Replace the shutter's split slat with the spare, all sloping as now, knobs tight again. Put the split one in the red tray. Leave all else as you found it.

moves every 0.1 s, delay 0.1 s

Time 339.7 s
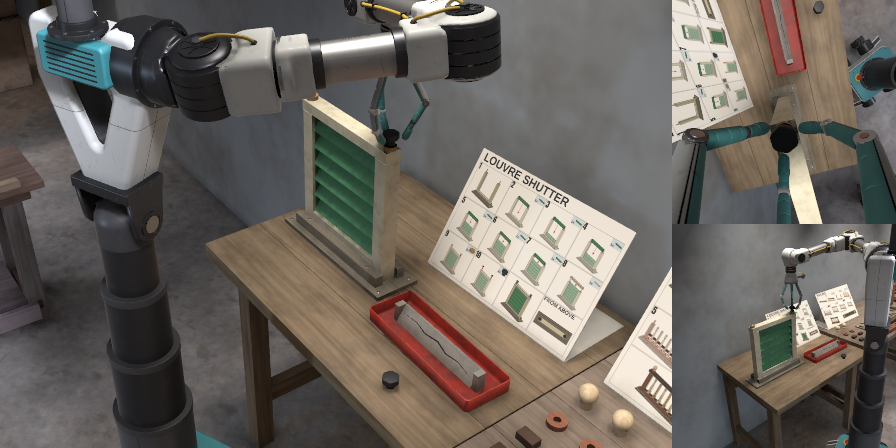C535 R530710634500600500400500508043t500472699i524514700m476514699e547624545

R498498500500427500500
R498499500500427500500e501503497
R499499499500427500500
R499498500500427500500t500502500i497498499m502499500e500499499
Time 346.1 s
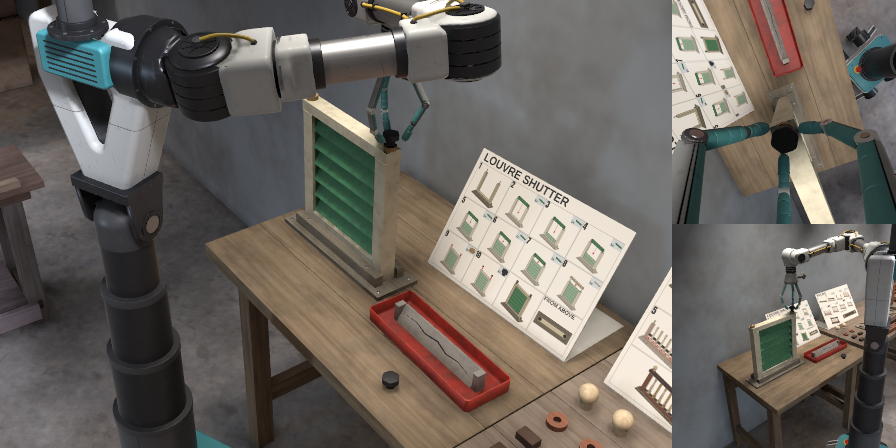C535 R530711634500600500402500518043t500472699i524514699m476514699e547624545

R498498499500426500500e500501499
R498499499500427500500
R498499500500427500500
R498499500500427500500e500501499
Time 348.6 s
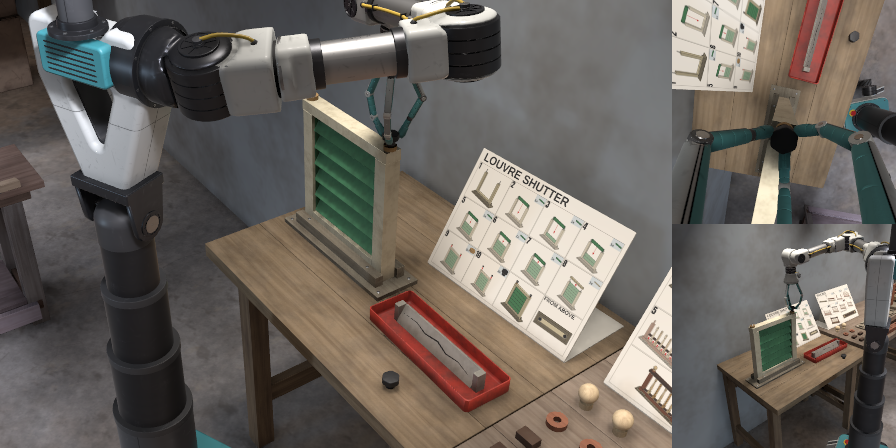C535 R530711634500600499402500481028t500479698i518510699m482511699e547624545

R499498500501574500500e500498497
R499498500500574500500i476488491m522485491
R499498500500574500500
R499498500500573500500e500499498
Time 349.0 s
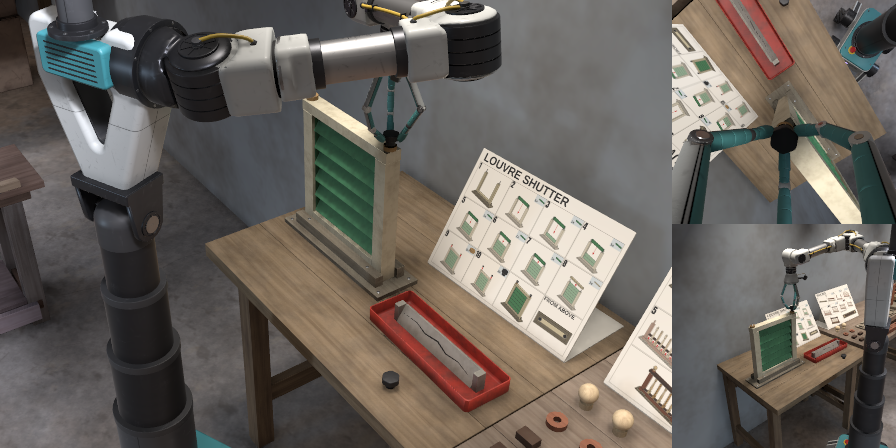C535 R530711634500600500420500560028t500479698i518510699m483511699e547624545

R499498500500573499500
R499497500500573499500
R499497500500573499500e500498498
R499498500500573500500
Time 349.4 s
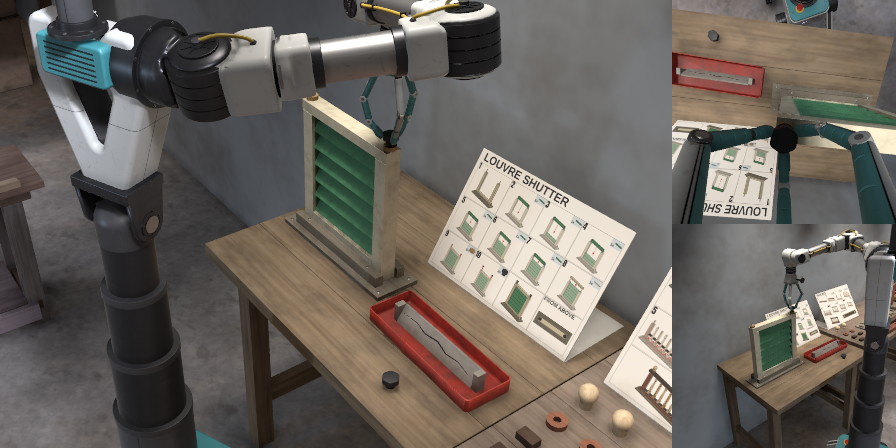C535 R530711634500600500490500600028t500479698i518510699m482510699e547624545

R499497500500573500500
R499497500500574500500e500499498
R498497500500574499500
R498497499500573499500e499496500
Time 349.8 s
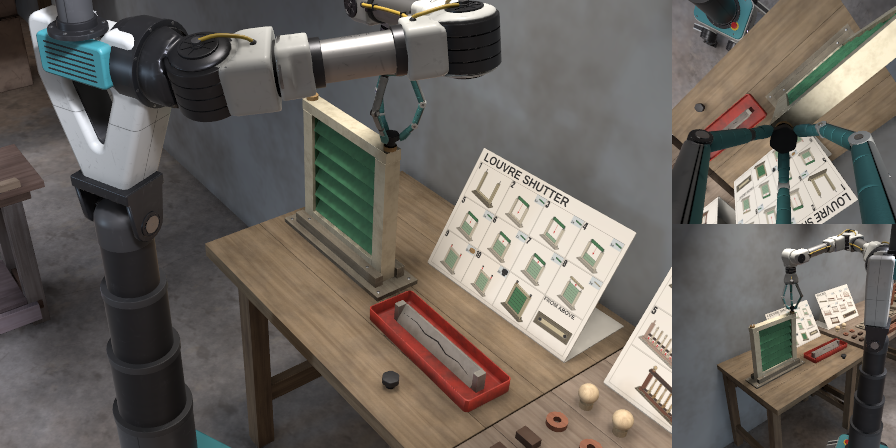C535 R530711634500600500567500574028t500479698i518510699m482510699e547623545

R498497499500573499500
R498497499500573500500
R498497500500573500500e500498498
R498497500500573499500
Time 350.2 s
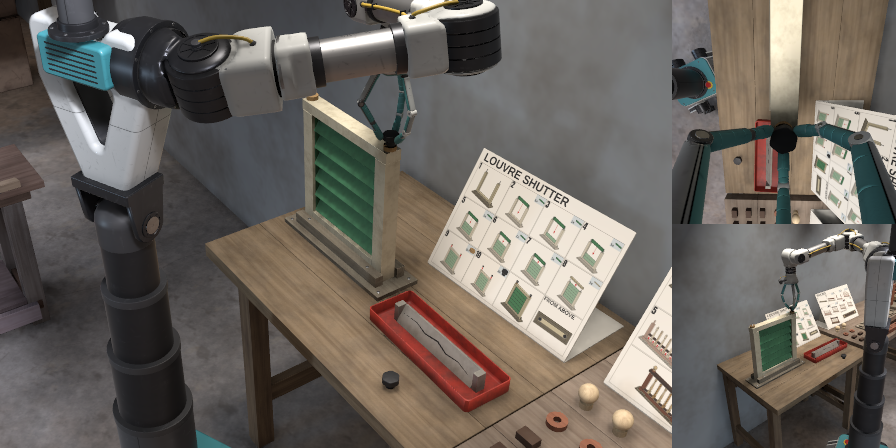C535 R530711634500600499600500500028t500479698i517510699m482510699e547622546

R498497500500570499500t500513497i482491494m517490494
R498498500500550499500t500504499i494497498m506497498
R498498500500524500500t500499500i501500500m499500500
R499499499500488500500t500498500i501500500m499500500e500499498
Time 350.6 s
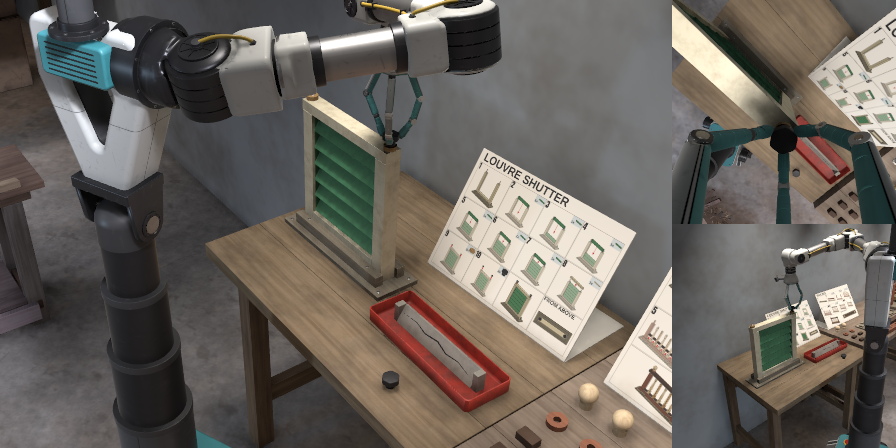C535 R530711634500600499572499431029t500479698i518511699m481510699e546622546

R498499500500458500500t500498500i501501500m499500500
R498499499500438500500t500498500i502501500m499501500
R498499500500430500500t500497500i503502500m498502500e501503496
R499499499500428500500t500499500
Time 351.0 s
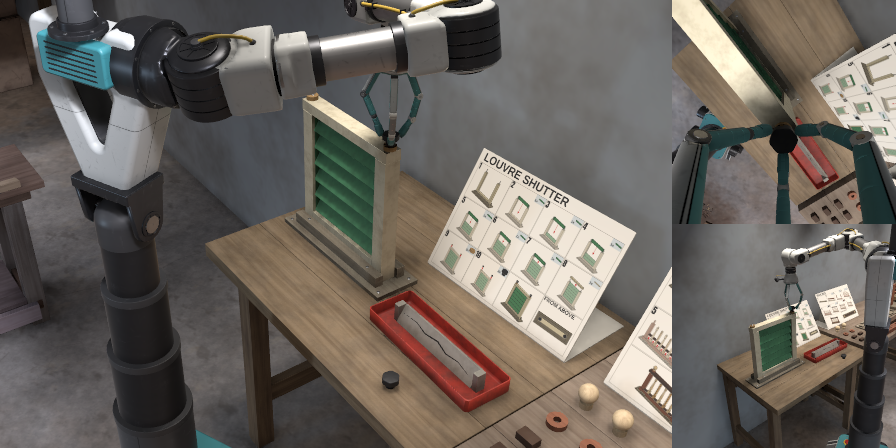C535 R530711634500600499589499455034t500476699i520512699m479511699e546622546

R499499499500427501500t500499500i503501500m497502500e500501499
R498499499500427501500t500499500
R498499499500427500500t500498501i502501500
R498499500500427500500t500498501e501504497
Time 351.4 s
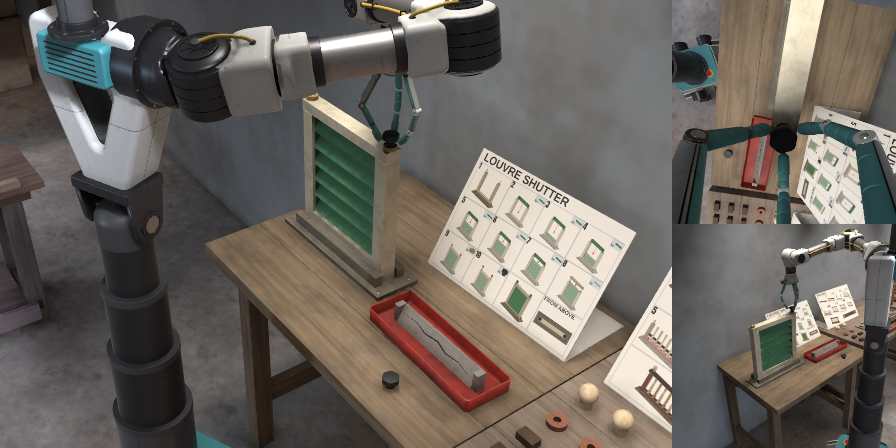C535 R530711634500600500594500535040t500474699i523513699m476513699e547622546

R498499500500427500500
R498499500500427500500e500501499
R498499499500427500500
R499498499500427500500
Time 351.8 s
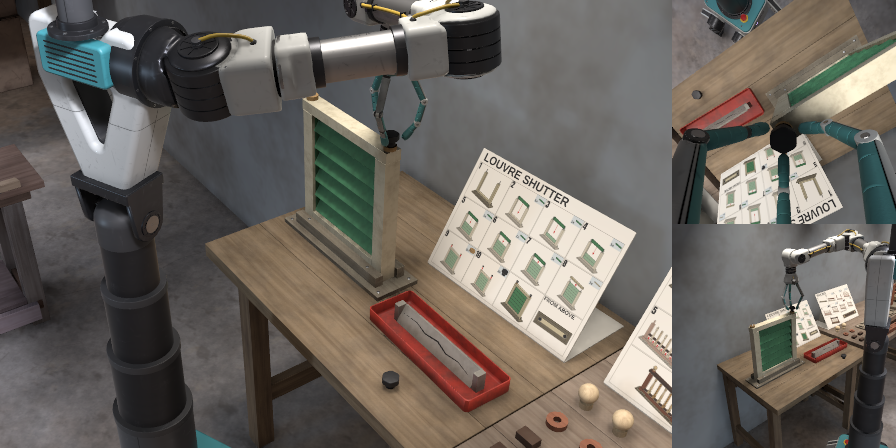C535 R530711634500600500537500593043t500472700i524514699m476514699e547623545

R499498499499427500500e500500499
R499499500499427500500
R498499500500427500500
R498499500500427500500
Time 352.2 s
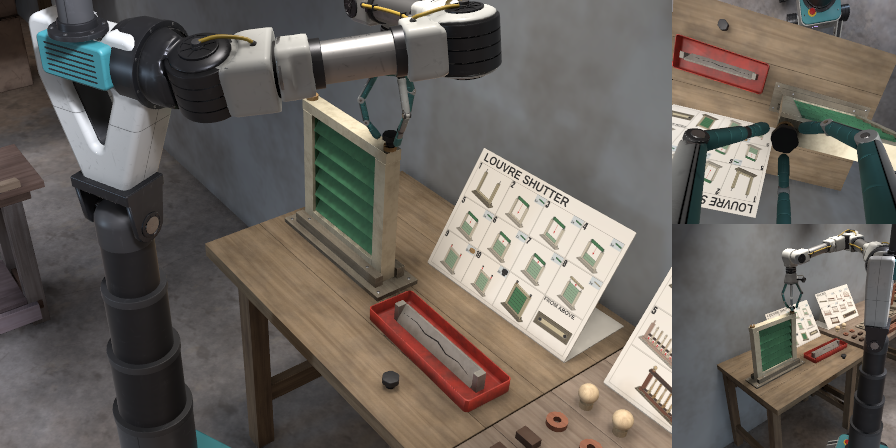C535 R530711634500600500456500590043t500472700i524514699m476514699e547623545

R498499499500427500500e501503496
R498498500500427500500
R498498500500427500500e500500499
R498499500500426500500
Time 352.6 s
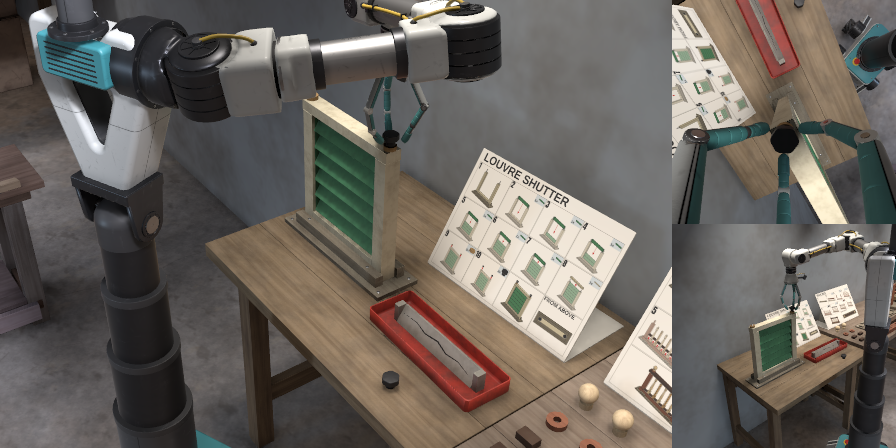C535 R530711634500600500404500528043t500472700i524514699m476514699e547624545

R498499499500426500500
R498499499500427500500e500500499
R498499500500427500500
R499498500500427500500
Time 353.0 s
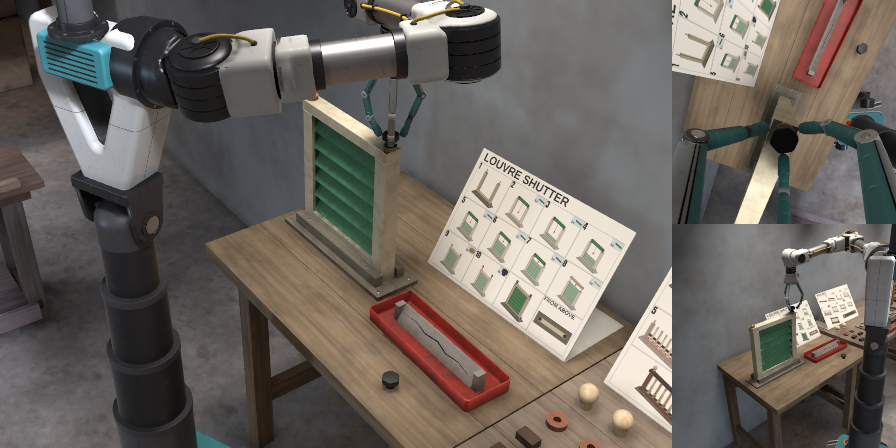C535 R530711634500600500415500448043t500472700i524514699m476514699e547625545

R499499500500427500500t500503500i498499500m503499500
R499499499500427500500t500505500i496498500m504498500e500501499
R498498499500431500500t500505500m504498500
R498498500500450500500t500505500i496498500m504498500
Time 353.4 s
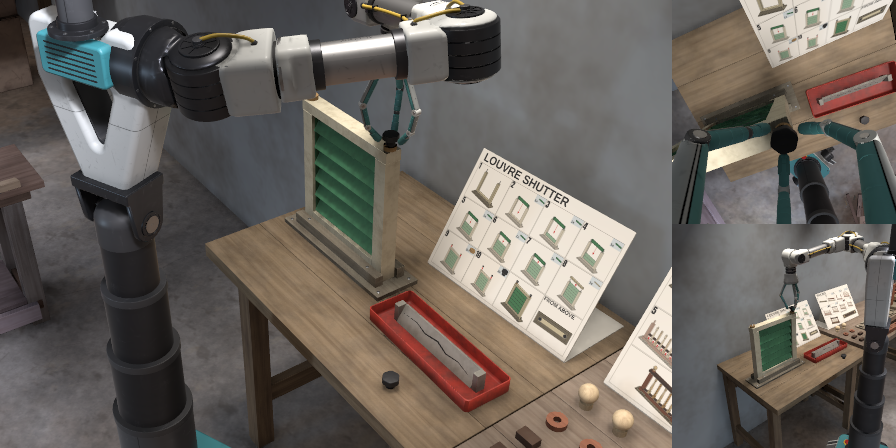C535 R530711634500600500481500402038t500475700i522513699m478513699e547625545

R498498500500472500500t500504500i496498500m504498500
Rt500503499i497498499m504498499
Rt500509497i490493496m512493496
Rt500515494i482488493m520489492
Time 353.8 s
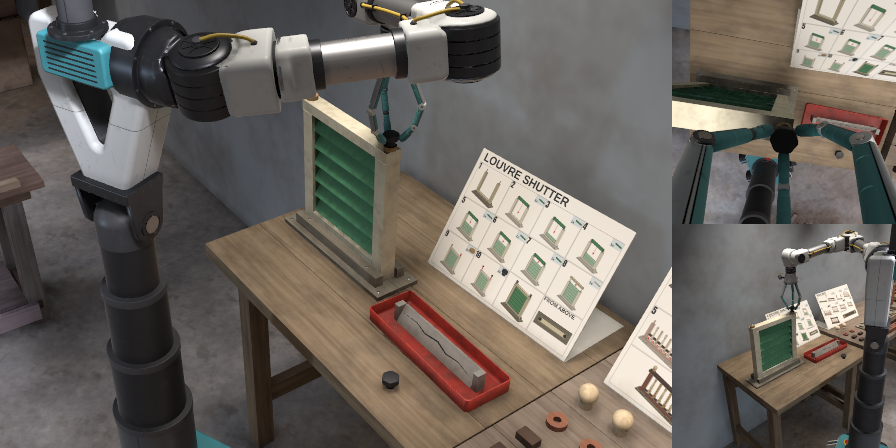C535 R530711634500600500525500403032t500478700i519512699m480511700e547625545

Rt500517494i481488492m522488491
R498498499500512500500i481488493
R498498499500535500500
R499498499500555500500e500500498
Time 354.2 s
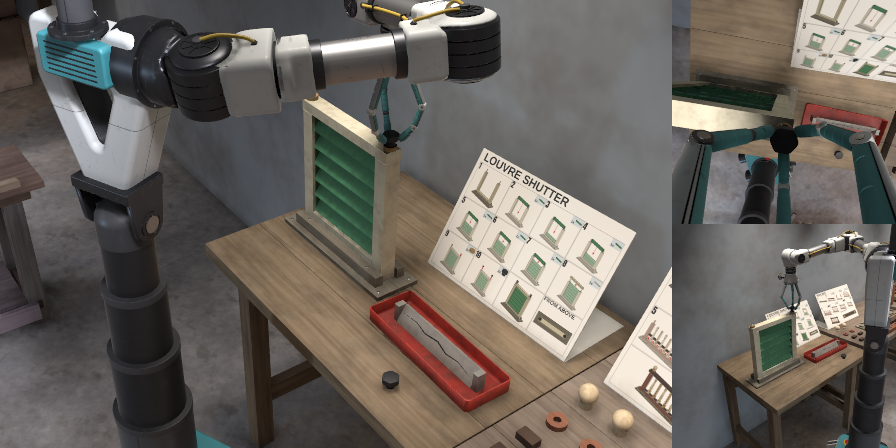C535 R530711634500600500523500403028t500480698i518510698m482511699e547625545

R499498499500567499500t500512497i485492495m515491495
R498498499500571499500
R498498500500573499500t500513496i484491494m517490494e500498498
R498498500500573500500t500512496i485492495m515491494
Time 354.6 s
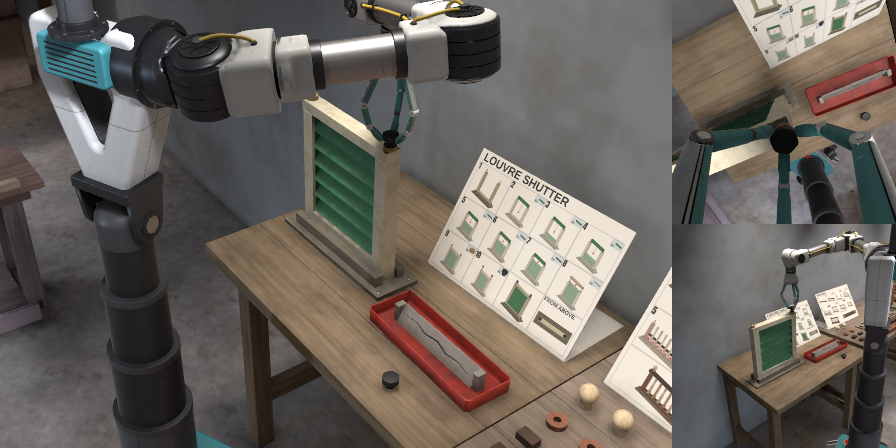C535 R530711634500600500457500410029t500480699i518510699m482511699e547625545

R498498500500573500500
R498498500500573500500m515490495e500499499
R498498500500574499500
R498498500500574499500
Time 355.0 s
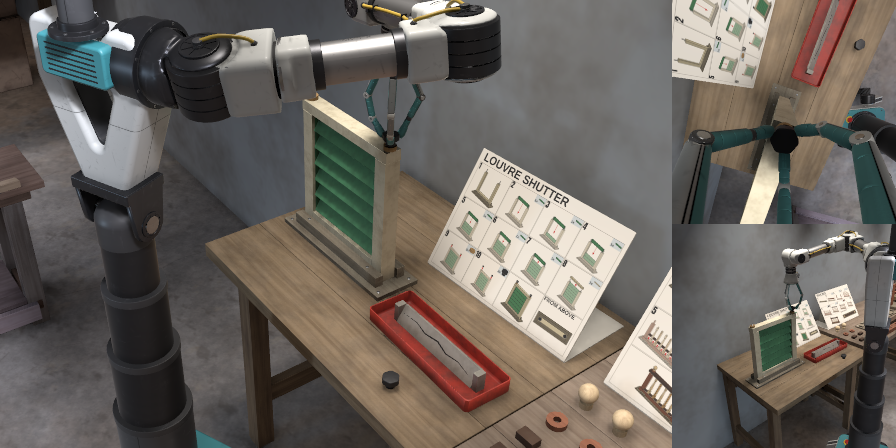C535 R530711634500600500404500471029t500480698i518510699m482511699e547625545

R498498500500573499500e500498498
R498498500500573499500
R498498500500573499500
R498498500500573499500e500499499
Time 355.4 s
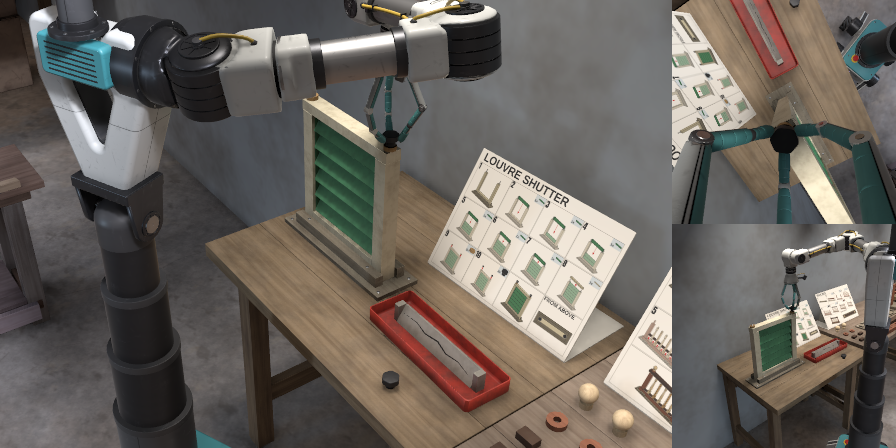C535 R530711634500600500414500551029t500480698i518510699m482511699e547624545

R499498500501573500500
R499498500501574500500e500498497
R499498500500574500500
R499498500500574499500t500514496i481492494m516489494
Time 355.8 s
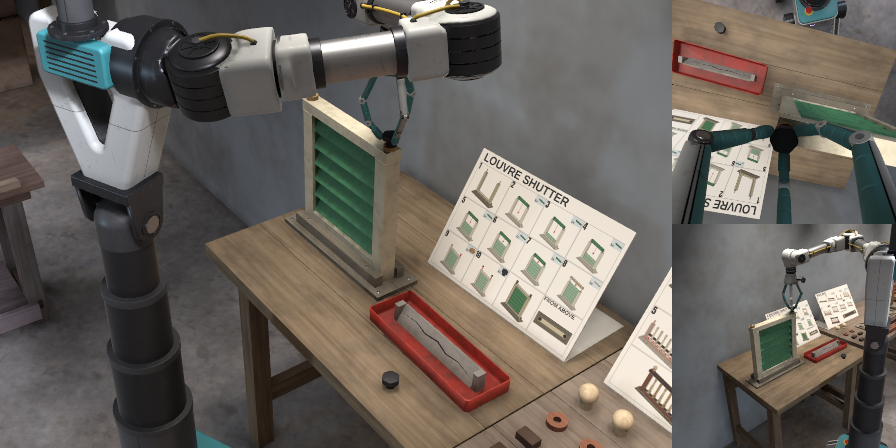C535 R530711634500600500480500598029t500479699i519510699m482510699e547624545

R498498500500573499500t500512497i484494495m514490495e500499498
R498498500500573499500t500514496i481492494m516489494
R499498500500573500500t500516495i479491492m519488492e500498498
R499498500500573500500t500513496i483492494m516490494
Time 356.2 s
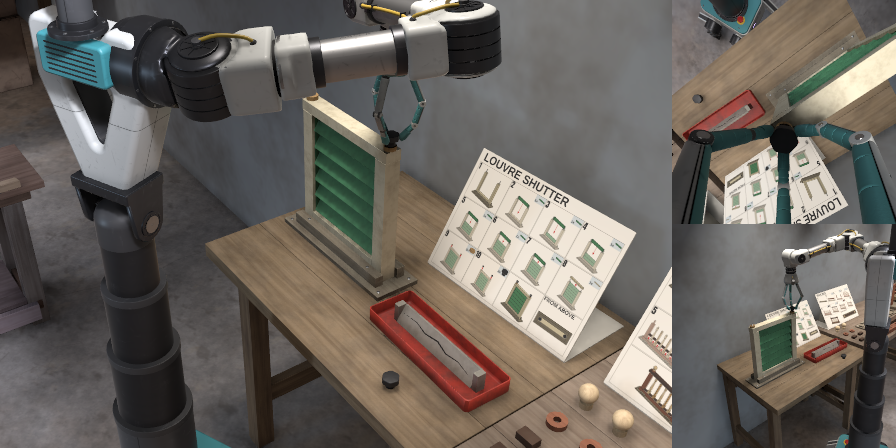C535 R530711634500600500559500581029t500479699i518510699m482510699e547623546

R499497500500573500500e500498497
R499497499500573499500i484492495
R499497499500574499500e500498497
R498498500500574499500
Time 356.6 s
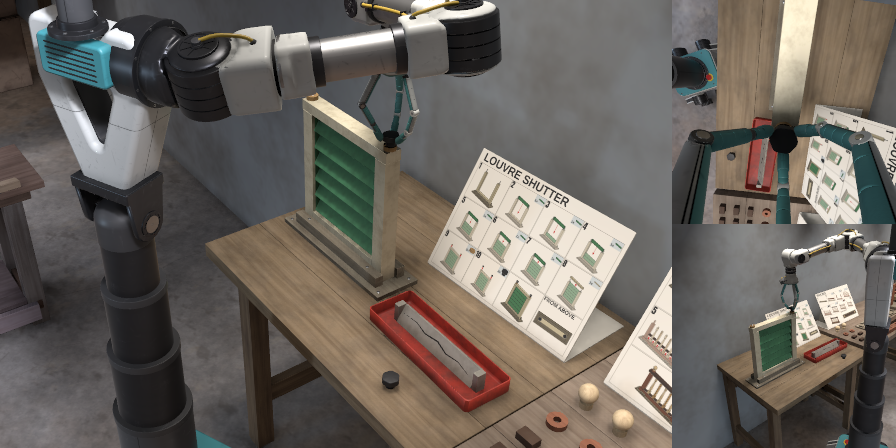C535 R530711634500600500599500511029t500479699i518510698m481510699e547623546

R498498500500573499500e500498498
R498498500500561500500t500507498i492496497m508495497
R499498499500539500500t500499500i500499500m501500500
Ri501500500m499500500
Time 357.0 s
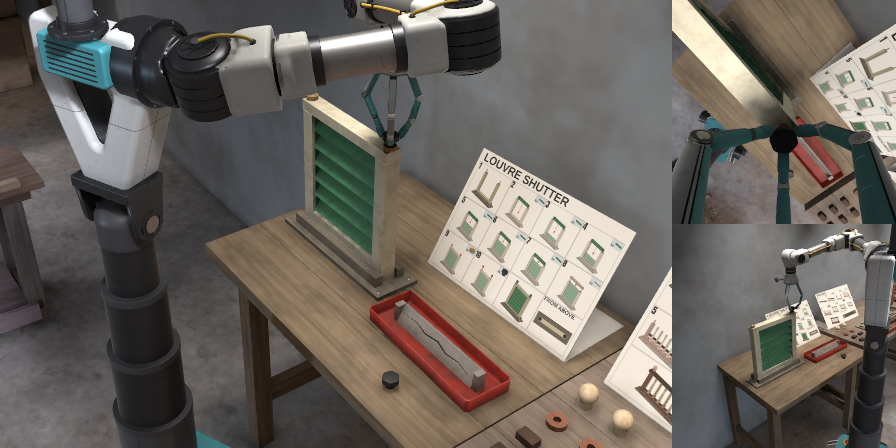C535 R530711634500600499576500435029t500479699i518510699m481510699e547622546

Rt500498500i501501500m499500500
R498499500t500498500i501502500m498500500
R498499500t500498500i502502500m498501500
Rt500497500i503502500m497501500
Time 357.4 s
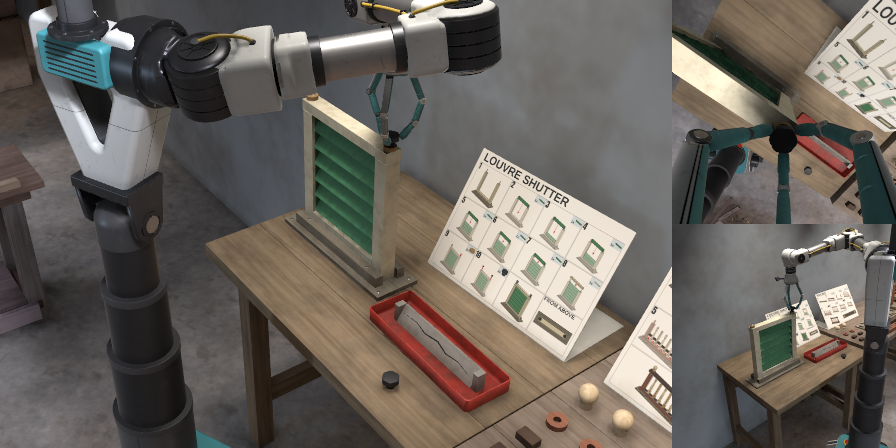C535 R530711634500600499565500424034t500476699i520511699m479511699e547622546

Rm498502500
Rt500498500i502501500m498502500
Ri502501500
R498499499500488500500t500499500
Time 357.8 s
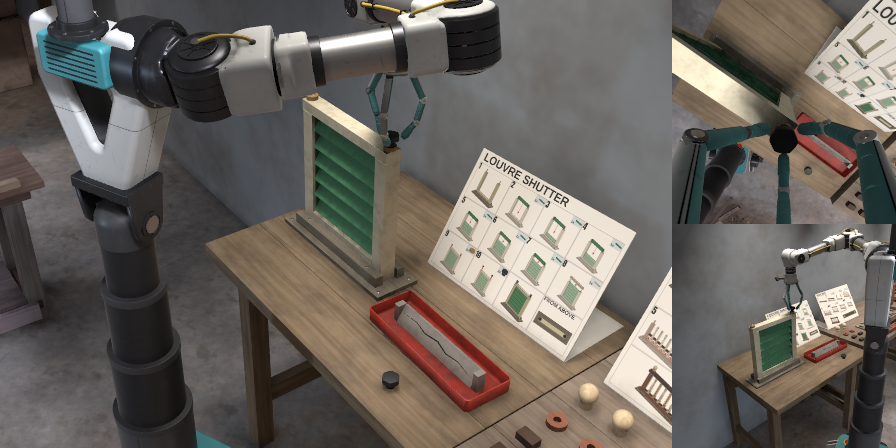C535 R530711634500600499565500424041t500473699i523513699m476513699e546622546

R498499500500468500500e500500499
R498499500500448500500
R498499500500437500500
R498498500500433500500e500501499
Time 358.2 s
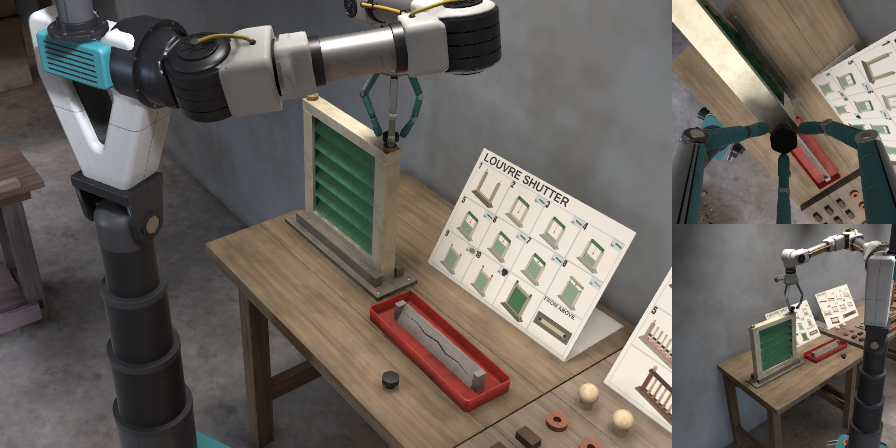C535 R530711634500600499588500453043t500472699i524514699m476514699e546622546

R499499499500432500500
R499498499500432500500
R498499499500432500500e501503496
R498499499500432500500
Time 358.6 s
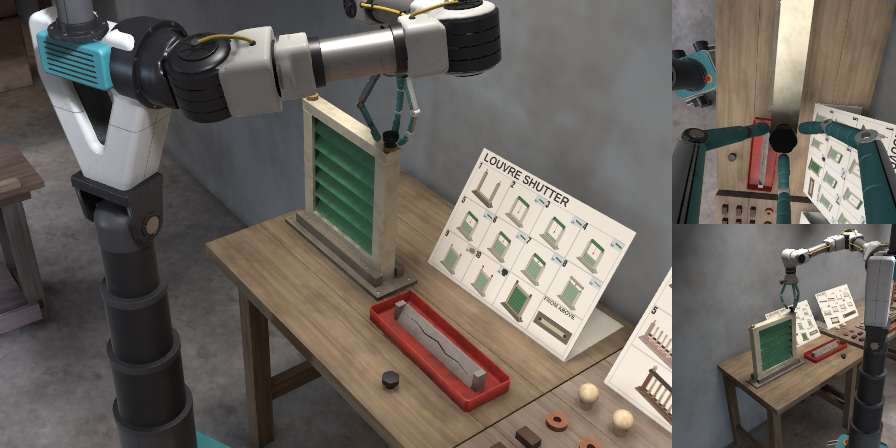C535 R530711634501600500596500528043t500472699i524514699m476514699e547622546

R498499500500431500500
R498499500499431500500e500500499
R499498500499431500500
R499498500499432500500
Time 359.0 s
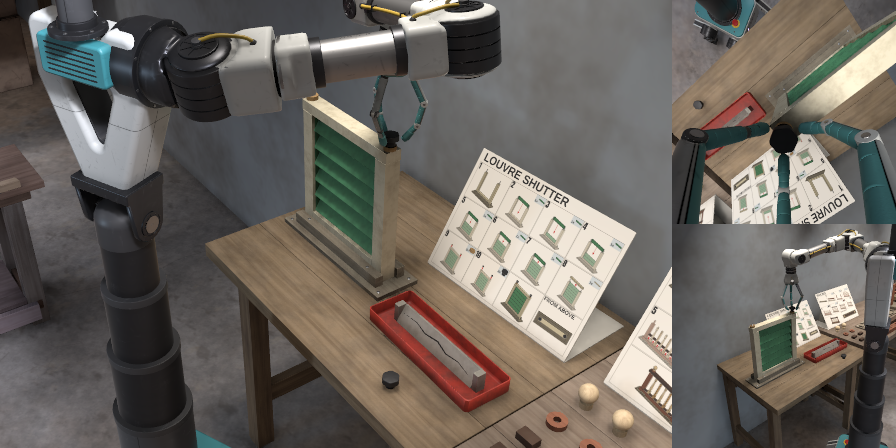C535 R530711634501600500548500588043t500472699i524514699m476514699e547623545

R498498499500432501500
R498499499500432501500e501503496
R499499499500432500500
R498499500500431500500
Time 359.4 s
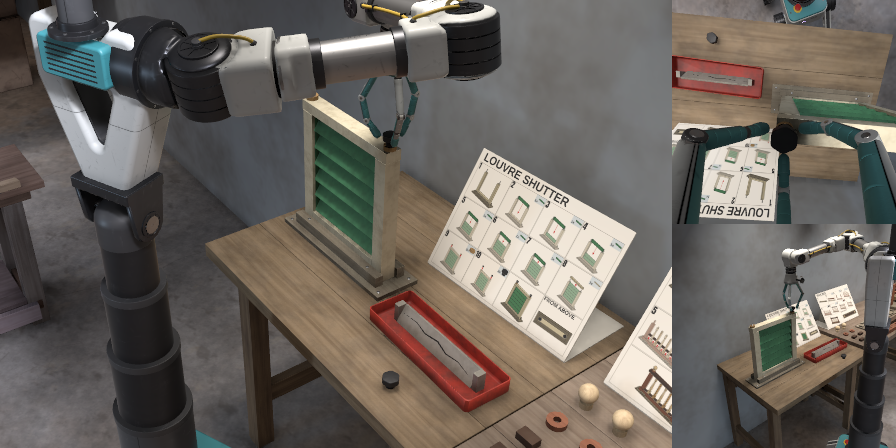C535 R530711634500600500473500596043t500472699i524514699m476514699e547624545

R498499500500431500500e500501499
R498499500500431500500
R499498500500432500500
R498498499500432500500e500501499
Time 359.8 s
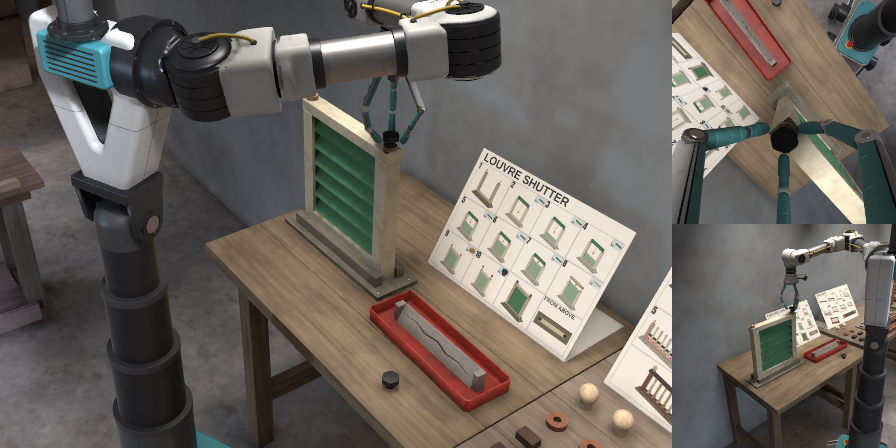C535 R530711634500600500413500549043t500472699i524514699m476514699e547624545

R498499499500432500500
R498499500500431500500
R498499500500431500500e500501499
R499499500500431500500t500504500i497498500m504498500
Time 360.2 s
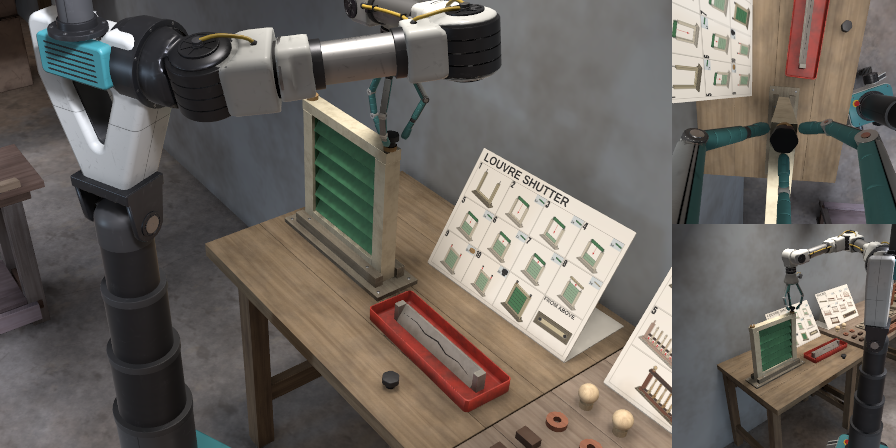C535 R530711634500600500403500474043t500472699i524514699m476514699e547624545

R499499500500432500500
R498498499500443500500i497498501m504498500
R498498499500464500500t500504501i497498501m504498500
Ri496498500m504498500
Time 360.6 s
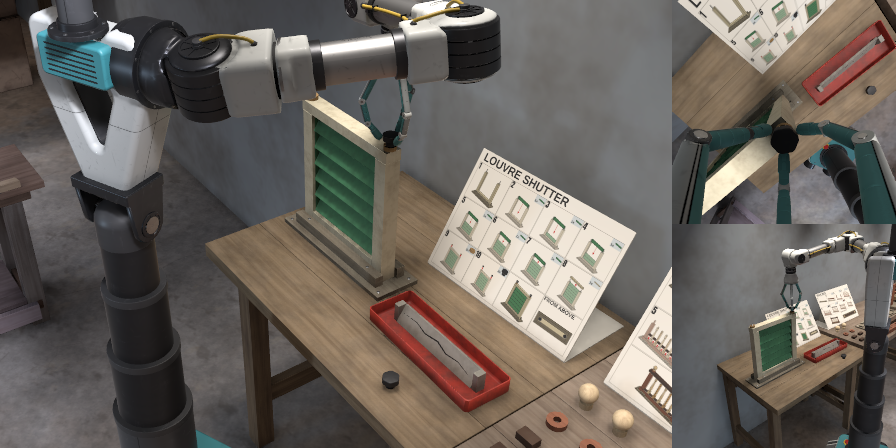C535 R530711634500600500444500417035t500476699i521512700m480512699e547625545

Rt500504500i496498500m501500500
Rt500504498i493496498m507496498
Rt500509496i487492495m514493495
Rt500512495i483489493m519490493
Rt500512496i484490494
